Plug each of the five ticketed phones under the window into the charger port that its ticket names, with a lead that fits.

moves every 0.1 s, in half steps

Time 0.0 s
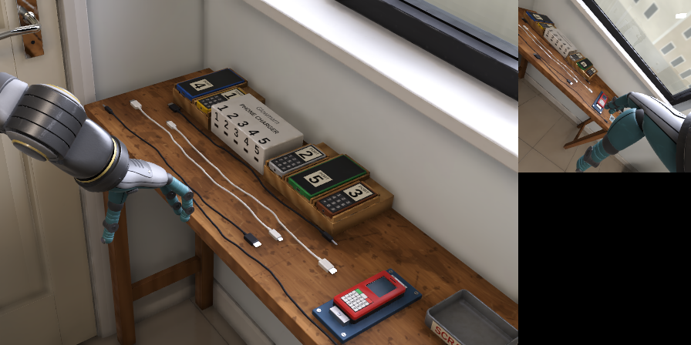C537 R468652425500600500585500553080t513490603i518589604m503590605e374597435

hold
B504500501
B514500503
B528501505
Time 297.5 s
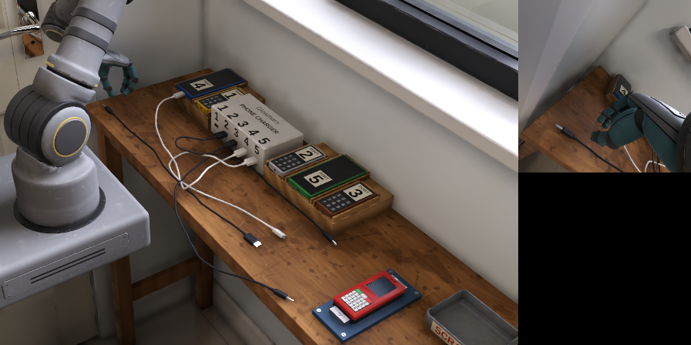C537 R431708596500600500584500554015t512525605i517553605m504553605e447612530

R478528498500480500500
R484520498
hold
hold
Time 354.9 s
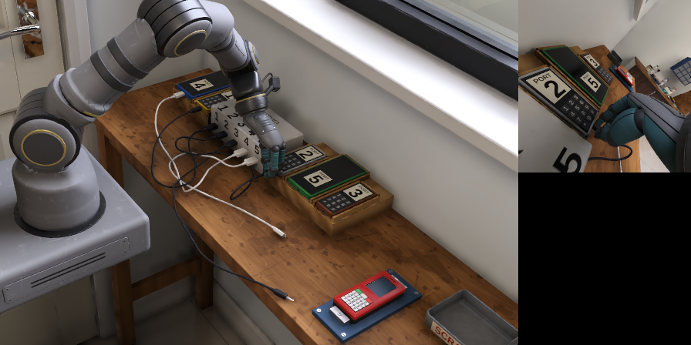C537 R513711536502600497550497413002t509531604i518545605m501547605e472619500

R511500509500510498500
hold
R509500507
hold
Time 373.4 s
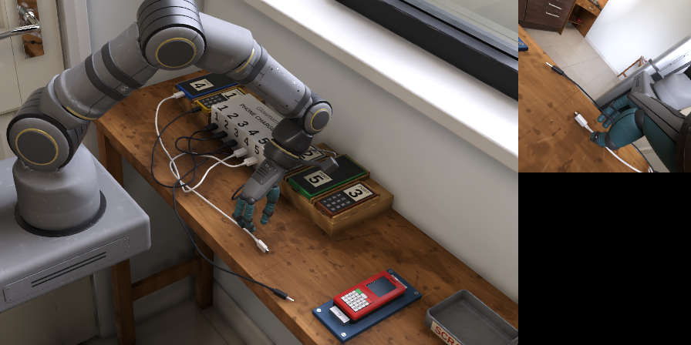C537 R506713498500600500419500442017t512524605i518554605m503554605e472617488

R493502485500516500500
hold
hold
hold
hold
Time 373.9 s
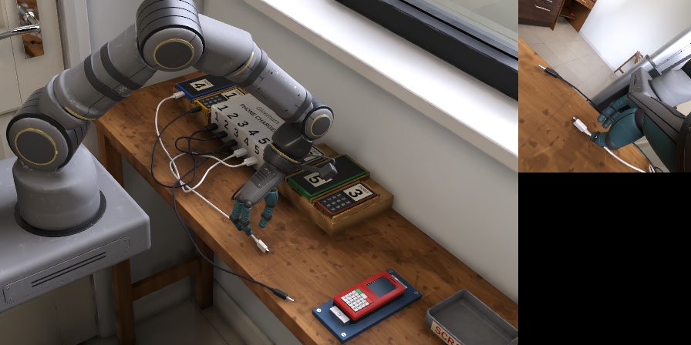C537 R506713496500600500416500446017t512524605i518554605m503554605e472617487

R508502497495500506500t500505500i500495500m500496500
R515506495493498511500t501514496i500492498m500496499
R521510494486498523500t500502500i500498500m500499500
R523512494479498530500t501506499i500496499m500498500
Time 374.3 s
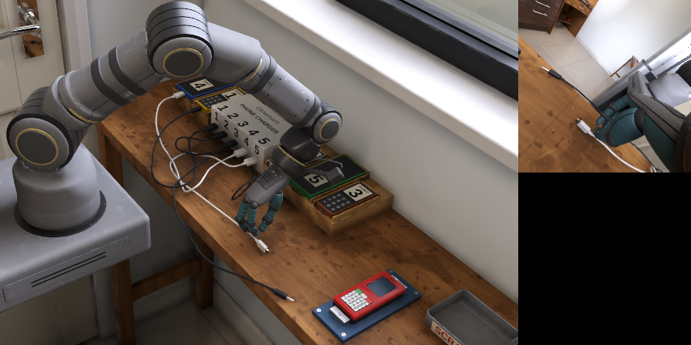C537 R507714495492600495417491446006t513531603i518549605m503551605e475620487

R523516494474496538500t503520491i499486494m500493497
R523516494474496538500t500502500i500498500m500499500
R520516496477496532500t499493502i501504502m500501501
R517514496484498524500t500491503
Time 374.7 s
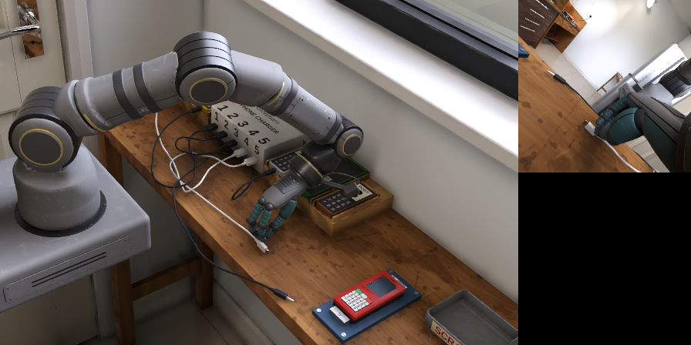C537 R510716494473594482422467447003t513533603i518548605m503549605e483634492

R510510497488498515500
Ri500501500
R502502498498500502500
hold
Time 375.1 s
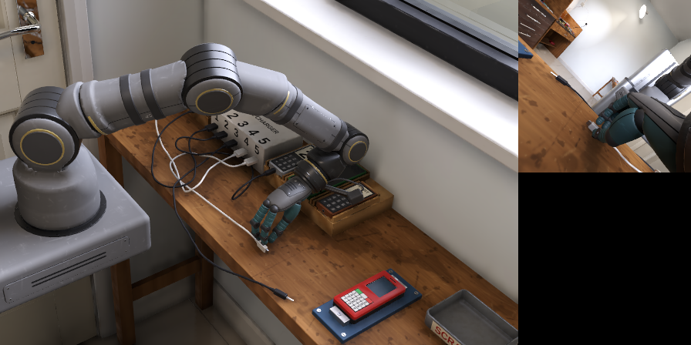C537 R511717494468592478424462448007t513529605i518549605m503550605e485640494

hold
hold
R500504500502500498500
R500508500
R500510500502500496500
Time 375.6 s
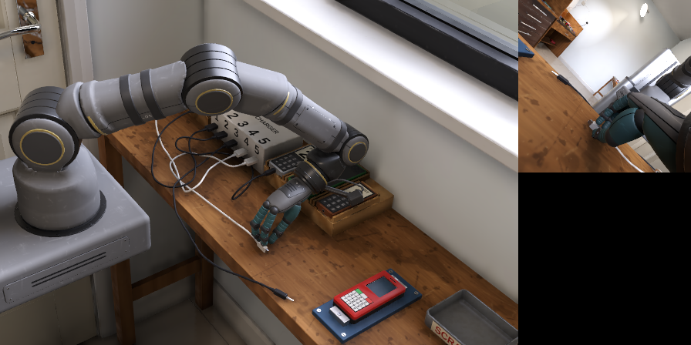C537 R511718493469593479423463448007t513529605i518549605m503550605e485640494

R498510500
R494510497500500498500
R490508495500500502500
R487508493m500500501
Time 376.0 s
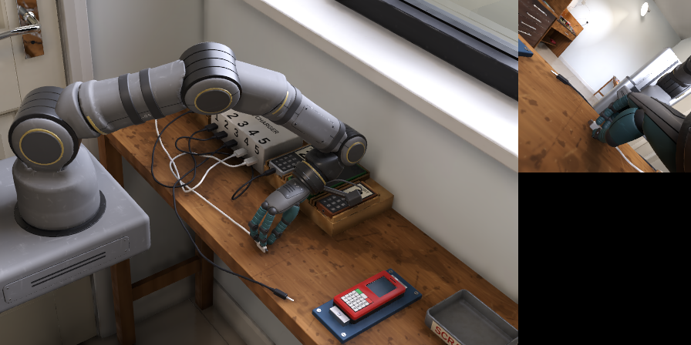C537 R511718493470593479423463448007t513529605i518549605m503550604e485639494

R487508491502500498500
R489508493505500492500m500500502
R494508495507500487500
R496506498507500489500m500498500
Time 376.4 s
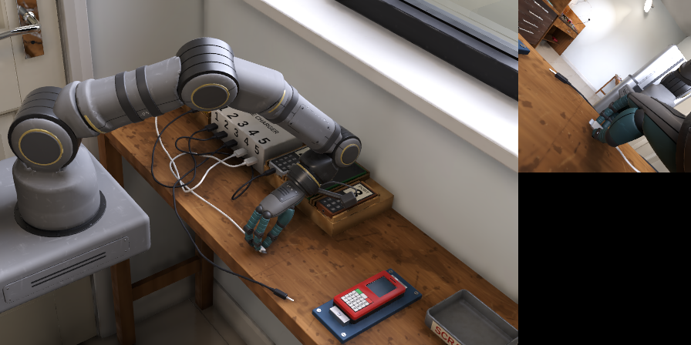C537 R509719492472594481422466447009t513529605i518551606m503551606e484636492

R496506498507500491500t500498500i499500500m500499500
R493506493509500487500t500497500m500499499
R487506491512502481500
R483506488514502481500t500497501
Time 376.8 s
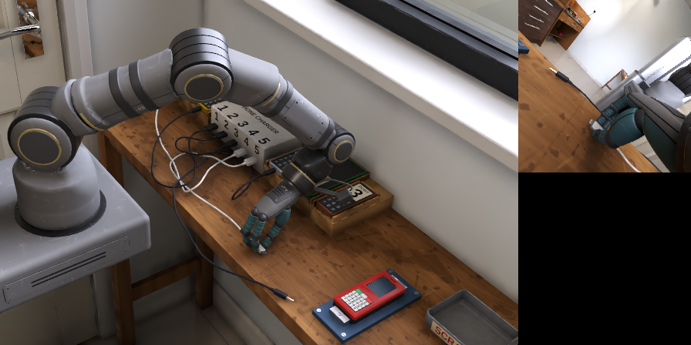C537 R508719491481597486419477446011t513528604i517551606m503551606e482631490

R481506488512504483500t500496501i500501500m500501499
R481506488512504485500t500496500m500502499
R481508488510504485500t500497500i501502500m500502500
R483508488512504485500
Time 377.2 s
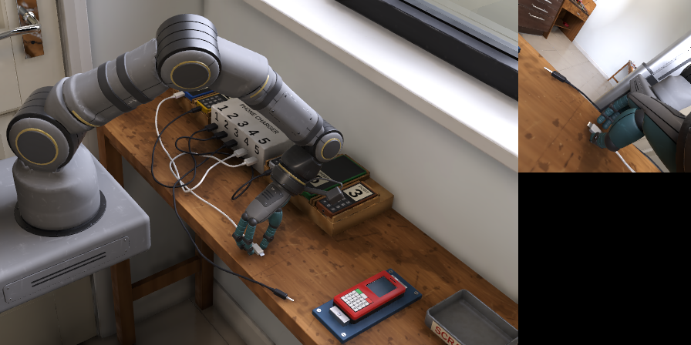C537 R506719490491599493417488446018t513522605i518553606m503553605e478625487

R485508490512504485500t500504500i500496500m500498500
R489508493509502489500t500507500m500496500
Rt500508500
Rt500509499
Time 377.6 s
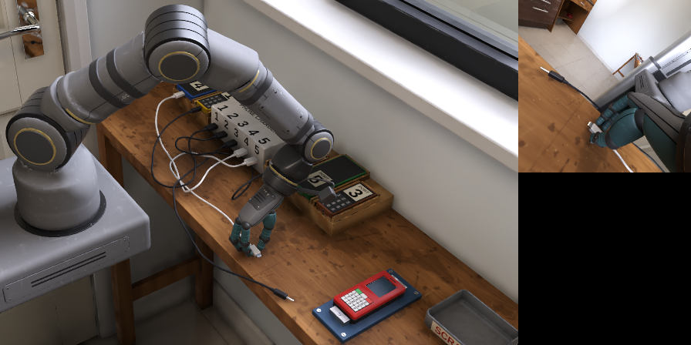C537 R505719489498600498416497446013t512523606i517549606m503549605e474620484

Rt501516495i500492497m500496498
R498506498t501507499i501500500m500499500
Rt501505499
Rt501509497i500495498m500498499
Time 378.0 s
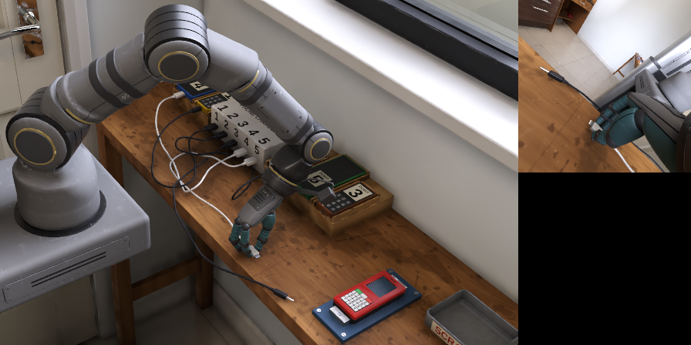C537 R505720489497600498416497446010t512527605i518549606m503549605e474620484

Rt502518494i499488495m501495497
Rt503522492i498485494m501493497
Rt503523491i498485494m500493497
Rt504525489i499484493m500492496
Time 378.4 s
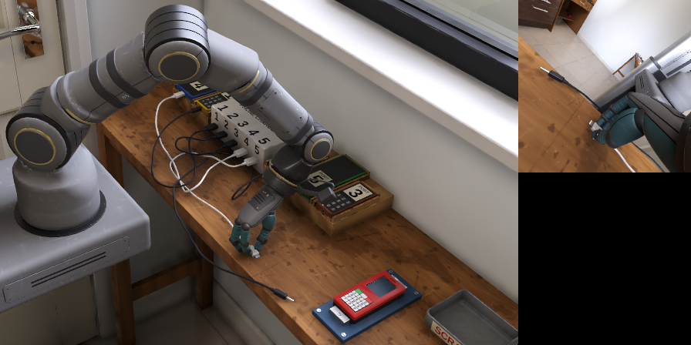C537 R505720489497600498416497447007t512528604i516547605m503548605e474620484

Rt503523490i501485493m500493497
Rt503521492i501487495m501495498
Rt502516494i499490496m500496498
Rt502513496i497493497m500497498
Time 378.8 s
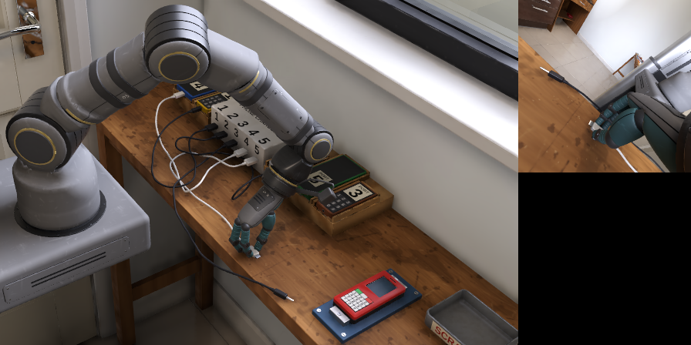C537 R504720489497600498416497447007t512528604i518547605m504548605e474620484

R500504500500502500500t502511497i499493498m500497499
R500506500502504496500t502509497i500494498
R500506500502506496500t502508498i500494498m500497499
Rt502507498i500495498m500497499
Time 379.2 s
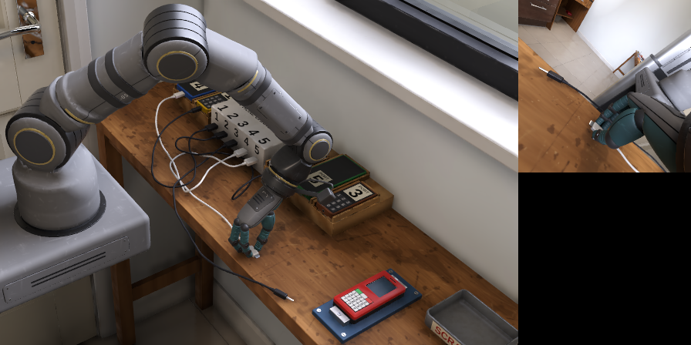C537 R504720489499600499415498448008t512528604i518548606m504549605e474620484

hold
hold
R500504500t503512497i499492497m500496498
R500502500t504520493i499487494m500493497
Rt504525489i499483492m500491496
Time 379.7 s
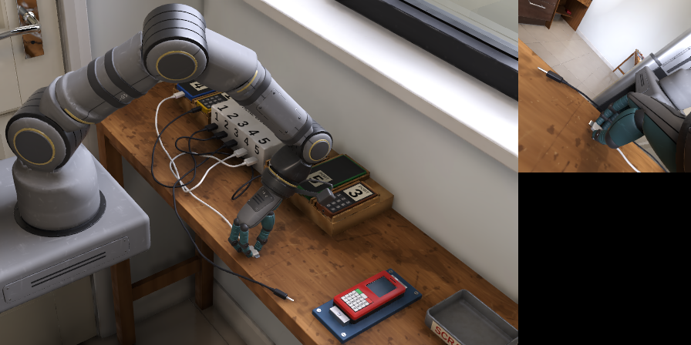C537 R504720489499600499414499449007t512528604i518547605m503549605e474620484

R500500500t504525490i499484493
R500496500t504524490
R502492500t504523491i500485494m501494497
R504486502t503520493i494490496m501495498
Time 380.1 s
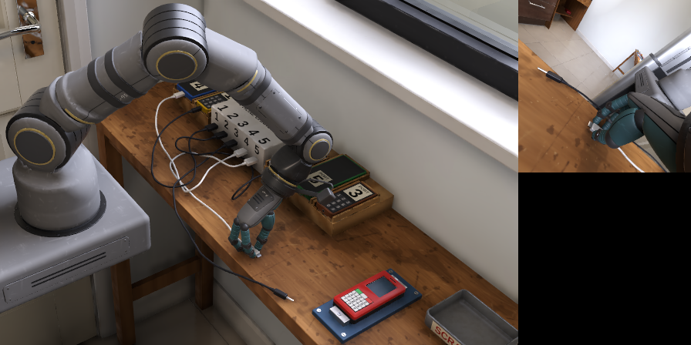C537 R504719489499600499414499449007t512527605i522545605m503548605e474619484

R504482504t504515495i495493497m501496498
R504484504t503511497i500493498m501497499
Rt500502500i501500500m500499500
Rt499494502i501505501m500504502
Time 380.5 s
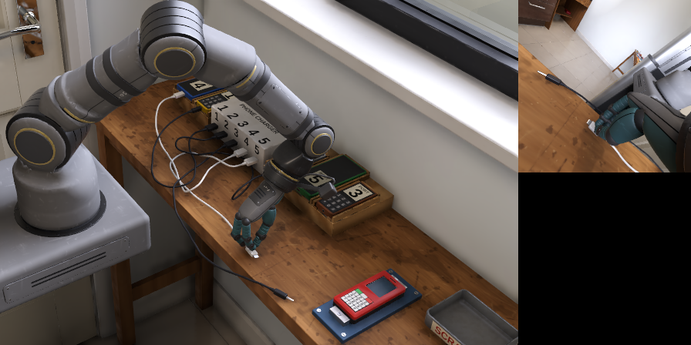C537 R505717490499600499414499449000t513535603i518544604m504545604e473618484

Ri500505501
hold
Rm500501500
hold
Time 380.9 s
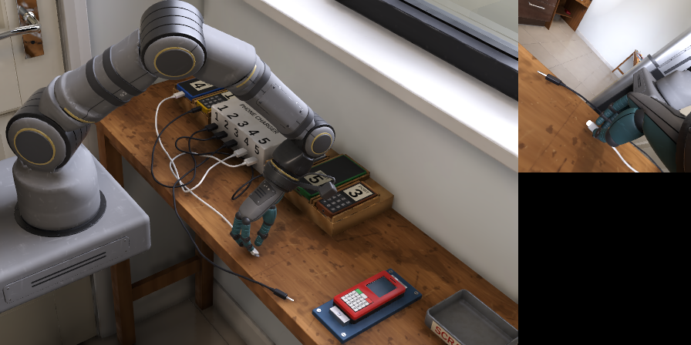C537 R505717490499600499414499449005t512530604i518548605m504549605e473618484

hold
hold
hold
hold
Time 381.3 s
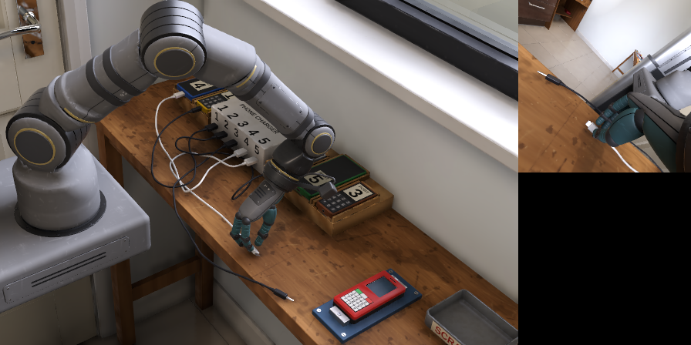C537 R505717490499600499414499449006t512530604i518549605m504549605e473618484

hold
hold
hold
hold
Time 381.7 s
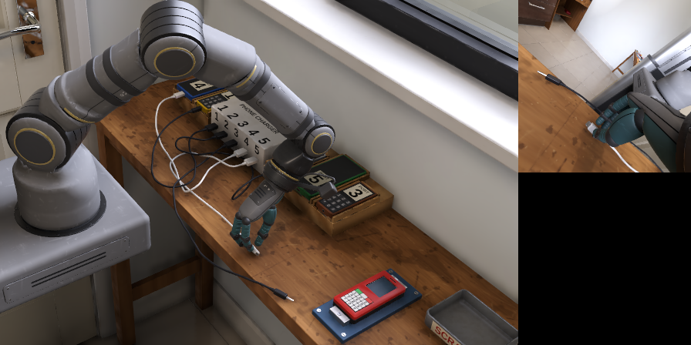C537 R505717490499600499414499449006t512530604i518549605m504549605e473618484

hold
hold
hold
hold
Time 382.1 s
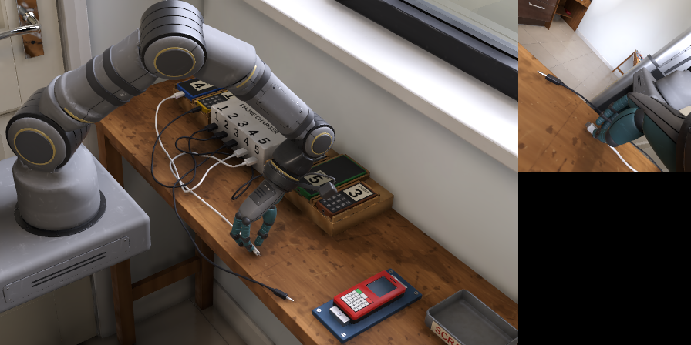C537 R505717490499600499414499449006t512530604i518549605m504549605e473618484

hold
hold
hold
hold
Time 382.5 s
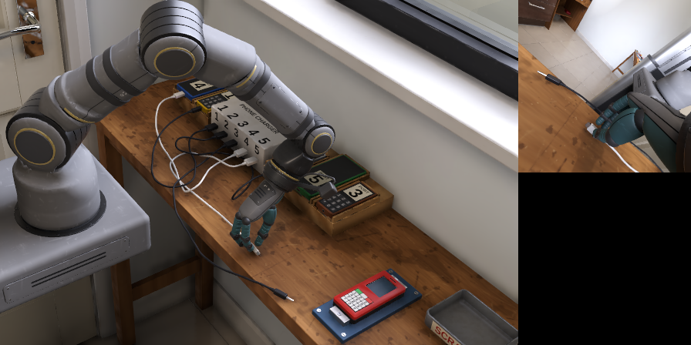C537 R505717490499600499414499449006t512530604i518549605m504549605e473618484

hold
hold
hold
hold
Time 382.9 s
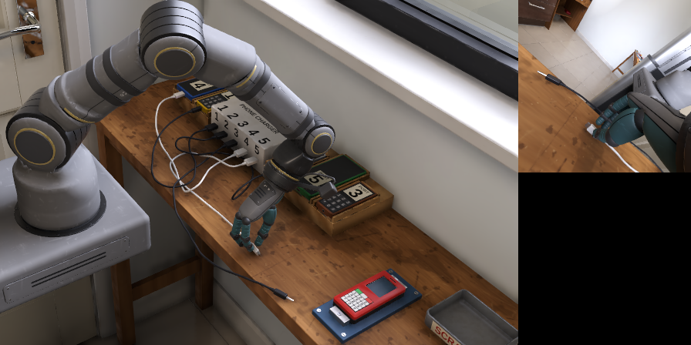C537 R505717490499600499414499449006t512530604i518549605m504549605e473618484

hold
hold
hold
R500496504494500497500t500495500i500505500m500505500
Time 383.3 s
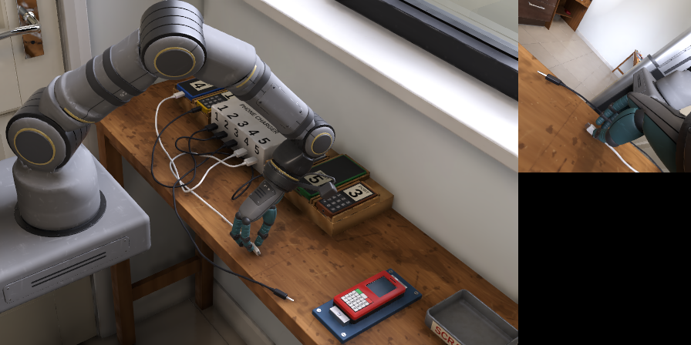C537 R505717490499600499414499449006t512530604i518549605m504549605e473618484

R497492508486500497500t500493500i500507500m500507500
R497490512480500494500
R495490514480500494500
R497492510486502497500
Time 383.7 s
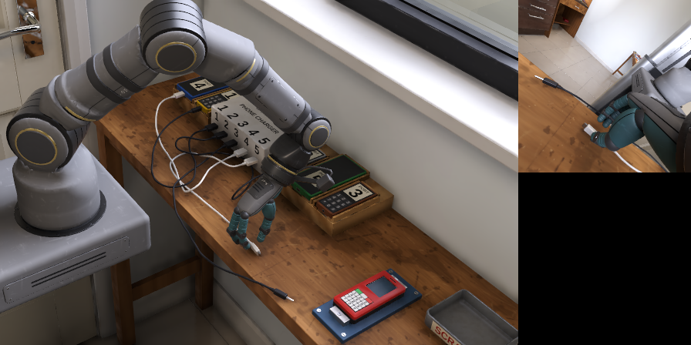C537 R505716491501600490414496449019t512524604i518555605m504555605e473618487

hold
R500498502496500500500
hold
hold
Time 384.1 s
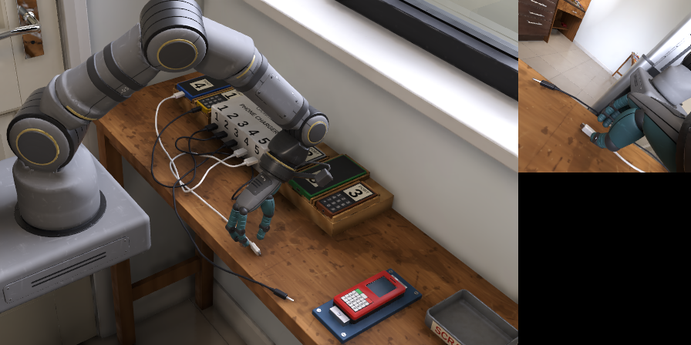C537 R504715491502599487414495450020t512523604i518556605m504556605e473618488

hold
hold
hold
hold
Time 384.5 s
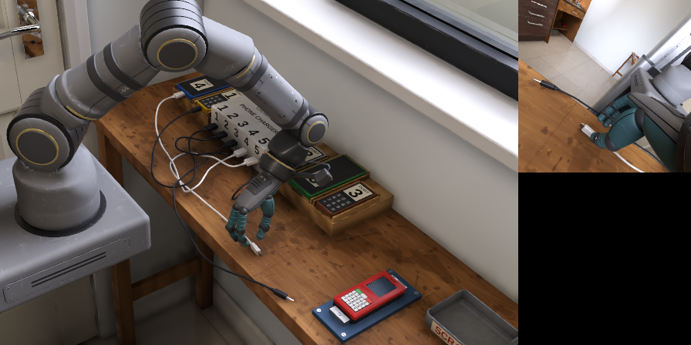C537 R504715491502599487414495449020t512523604i518556605m504556605e473618488

hold
hold
hold
R504506500500504500500
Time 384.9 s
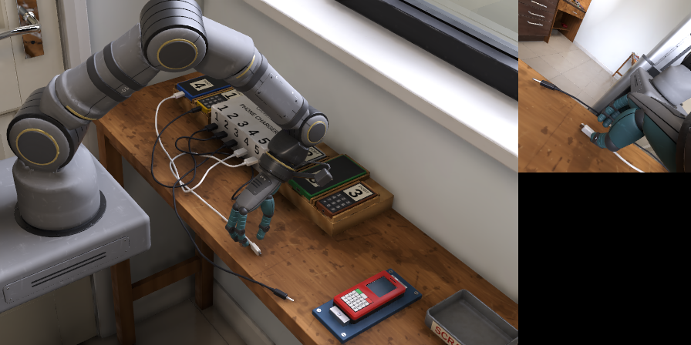C537 R504715491502599487414495449020t512523604i518556605m504556605e473618488

R506514501500506500500
R506520501500506500500
R504522500500506500500
R502520500t501507499i500495499m500498500
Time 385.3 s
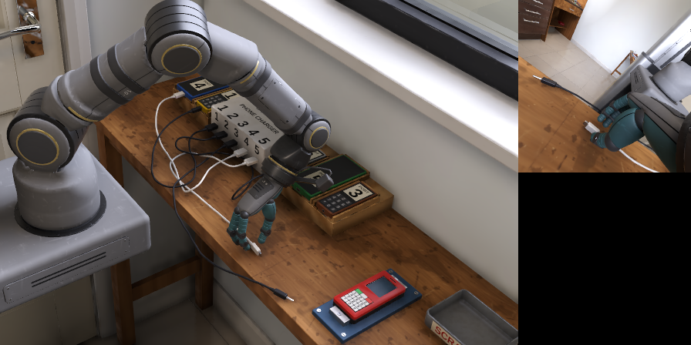C537 R505718491502599487412495452020t512523604i518556605m504556605e474620488

R502516500t500501500i500499500m500499500
R500510500t501510498i500494498m500497499
Rt500498500i500501500m500499500
Rt500497501m500500501
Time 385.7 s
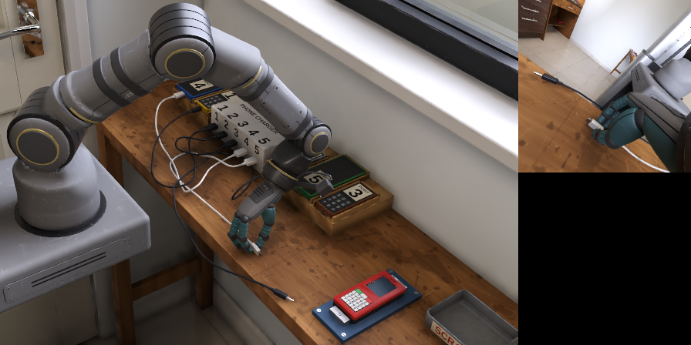C537 R505720491502599487412495453010t513529603i518551604m504553605e475621488

Rt500499501i500501501m500499501
Rt500502501i500497501m500496501
Rt500504500m500495500
Rt500504500i500495500m500495500
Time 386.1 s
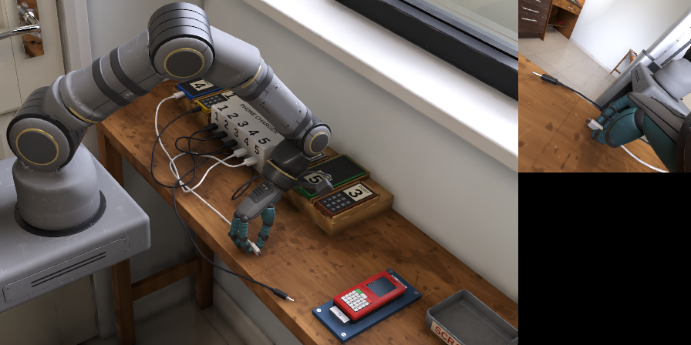C537 R505719491502599487412495453011t513528605i518552606m504552606e475621488

Rt502520493i499487495m500493497
Rt505536479i498475487m500487494
Ri499478488m500488494
Rt504529483i499480490m501490495
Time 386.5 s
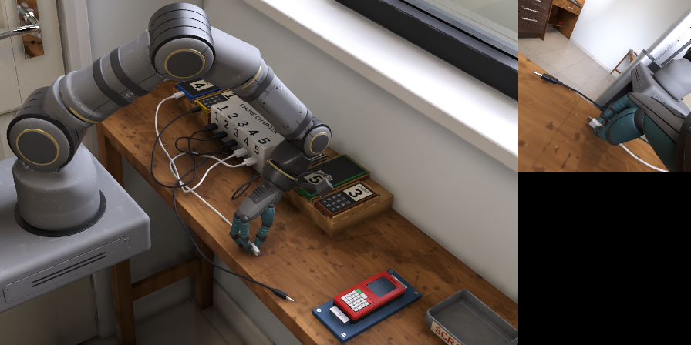C537 R505720491502599487412495453001t513534604i518547605m502547604e475621488

Rt503523489i499484493m502493497
Rt502518493i500487495m502494498
Rt501515494i500489496m501495498
Rt501513495i499490496
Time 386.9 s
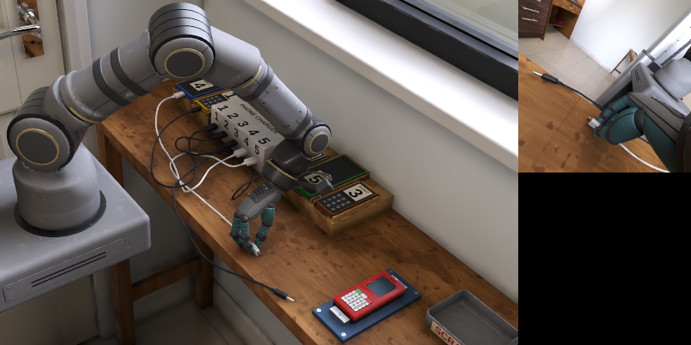C537 R505720492502599487412495453002t513533604i519547605m504547605e475621488

Rt501512496i499492497m500496499
R500498500t500508497i499494498m500497499
R502494500t500507498i499495499
R502488500t500505499i499496499m500498500
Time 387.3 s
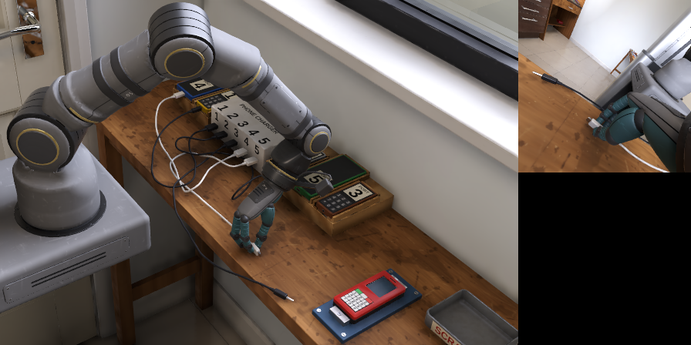C537 R505719492502599487412495453003t513532604i518548605m504547605e475621488

R502482502i499497499
Rt500505499
Rm500499499
R500496500t500504499i500498499
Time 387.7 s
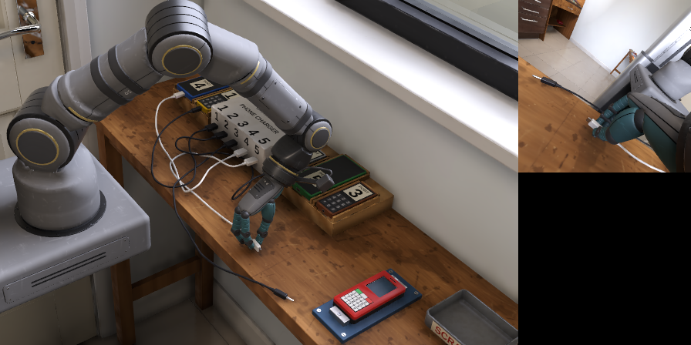C537 R505717492502599487412495453004t513531605i517548606m504547606e474620488

R500498500
Rt500503499
hold
Ri500498500
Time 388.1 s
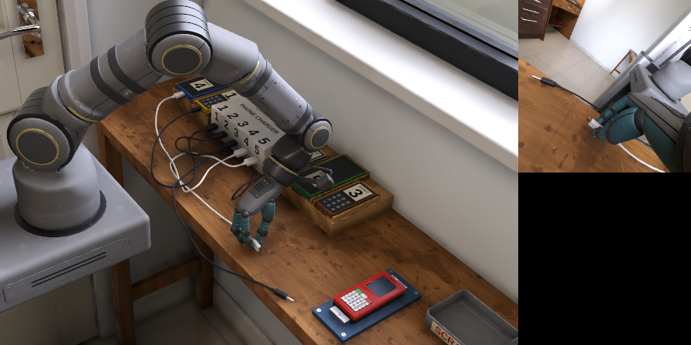C537 R505717492502599487412495453004t513531605i518548605m504548605e474620488

Rt500505498i500497499
R500498500t501514495i500491497m500495498
Rt502523489i499485493m500492496
R500494502t503529485i498481491m500490495
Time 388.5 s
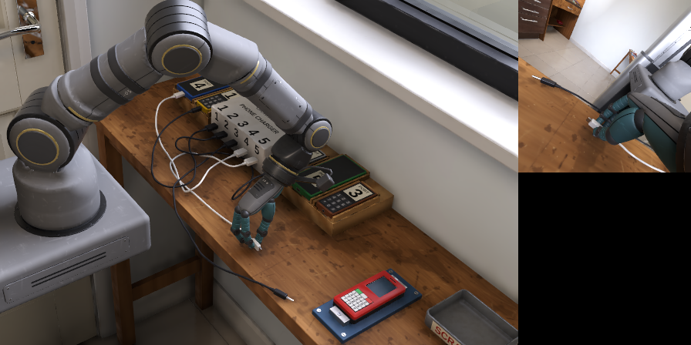C537 R505717492502599487412495453002t513532604i518547605m503547605e474620488

R500494502
R502494502
Rt504528485
Rm502490495
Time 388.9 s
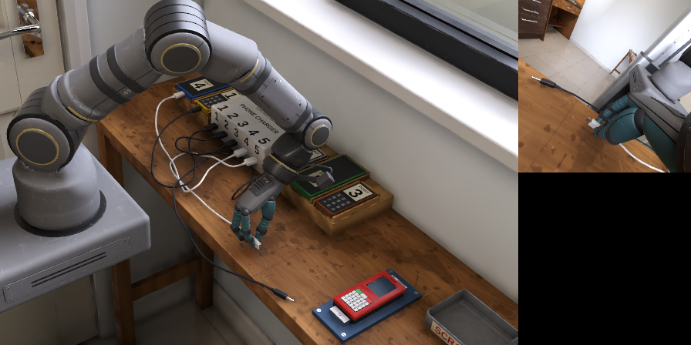C537 R505716492502599487412495453001t513533604i519546605m502547605e474619488

hold
hold
hold
R500498500500496500500
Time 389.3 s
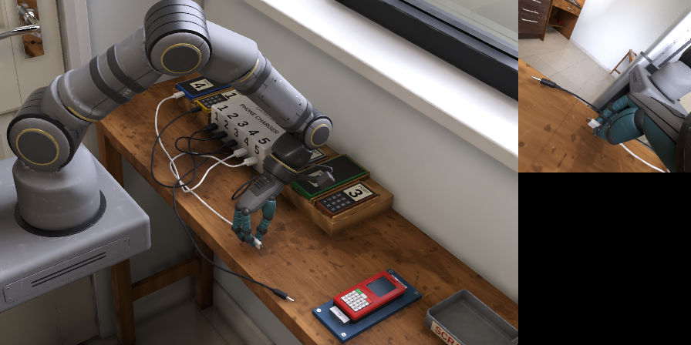C537 R505716492502599487412495453001t513533604i520546605m505547605e474619488

R500494502500492500500
R500490504500486500500
R499486506500480500500
R499482506500474500500
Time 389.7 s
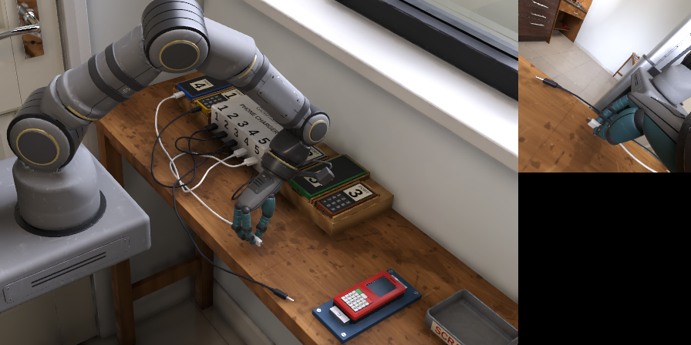C537 R505715492503599487415495447001t513533604i520546605m505547605e473618489

R499480510502468498500
R499480510505466492500
R497482514509466489500
R497484514516466483500
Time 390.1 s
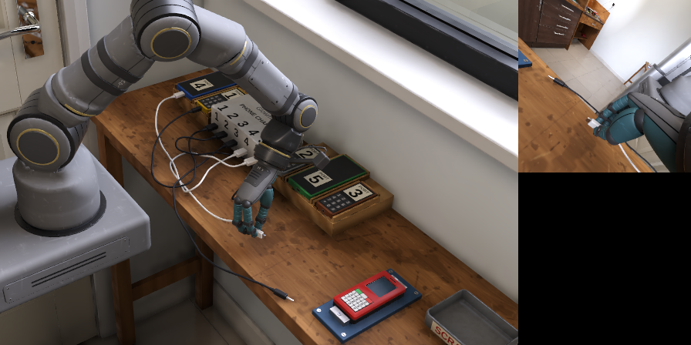C537 R505712494508599490426499433001t513533604i520546605m505547605e469614490

R496486516520466480500
R497488514524466478500t504530484i497481490m499489495
R496488516526468476500t504528485i497482491
R496490516530468479500t504532482i497479489m499488494
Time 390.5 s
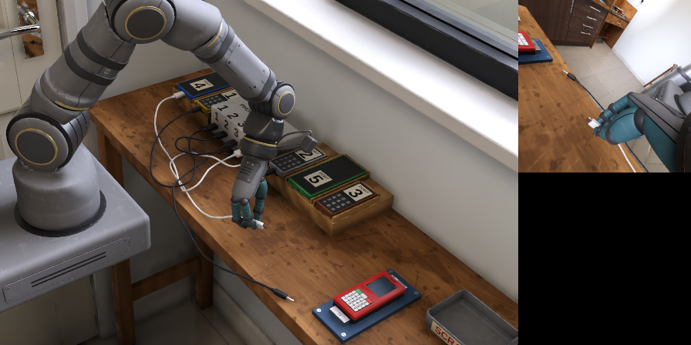C537 R505710497520598505441516421001t513533604i517547605m504547605e460607489

R498492516530466479500t505535479i498476487m500487493
R500494516532466481500t504532482i499478489m500488494
R503496514532466483500t504528485i498481491m500489495
R503496514534466485500
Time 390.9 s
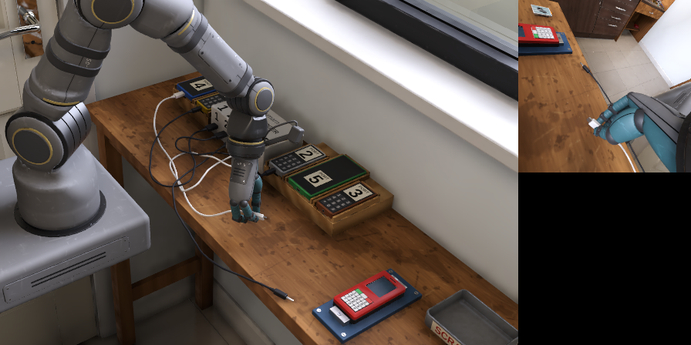C537 R505709501528592526459536416001t513533604i518547605m502547605e450601488

R505498515534466485500t504529485i498480490
R506498517533466487500
R509500515535468487500e478496476
R511502515535468491500e490502461
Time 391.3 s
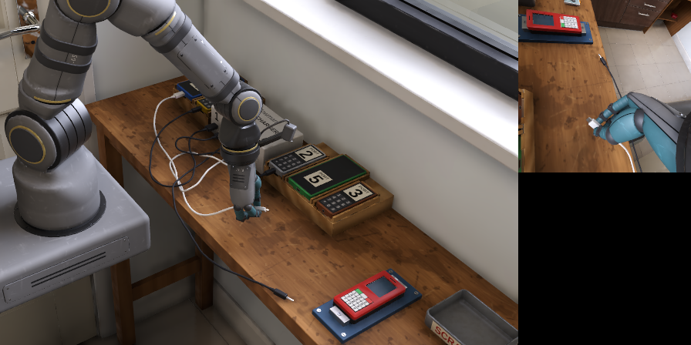C537 R506708504527583549478554419001t513533604i519547605m502547605e444599486

R513504513537466492500e502510440
R515506516537466494500e512520421
R517506516537466496500e520532397
R519506516536466498500e524550380
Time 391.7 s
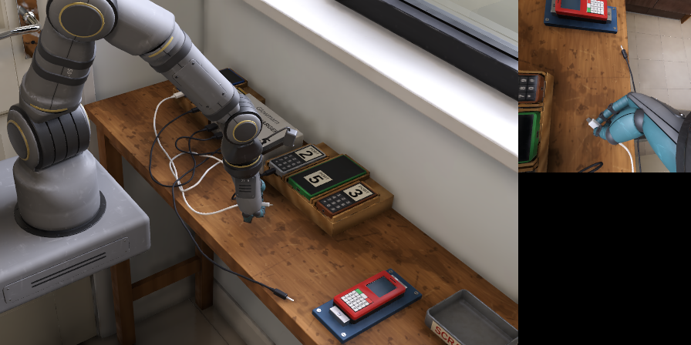C537 R507709507519570569495570429001t513533604i519547605m502547605e446602475

R519506514538466500500e525568368
R521506514538466500500e525588366
R521508514538466502500t504531483i497479489m502489494e525606370
R523510514536466504500e526622380
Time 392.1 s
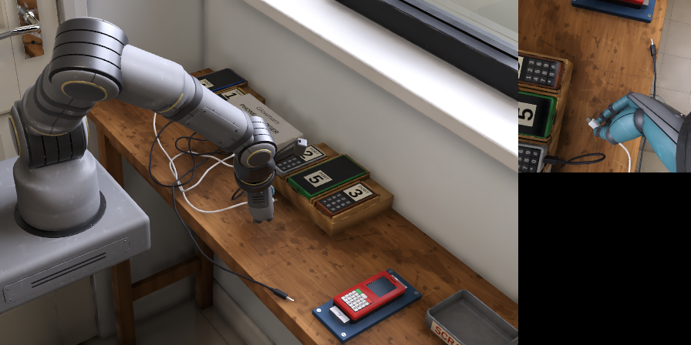C537 R510710510503554584507584446001t513533604i519547605m502547605e450614453

R523510512536466506500e528632398
R523512512535466508500t504530484i498480490e532628425
R523512512535466510500t504529485e535622449
R523514514535466512500e539624468
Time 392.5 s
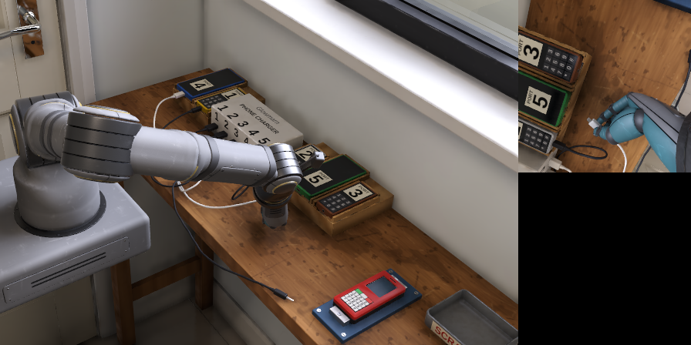C537 R513711512484536592513593465001t513533604i517547605m501546605e455635439

R525514515535466514500e542618484
R524512516533468515500e548606503
R524512516530470517500e552590519
R523510516525474515500e548578525
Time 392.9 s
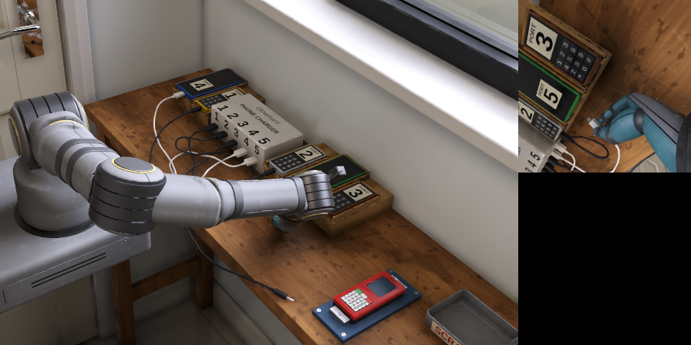C537 R516712515465517592509599486001t513533604i517547605m501546605e462653438

R519510512519478512500e540562526
R513506509513486507500e526546519
R509504507
Re508520505
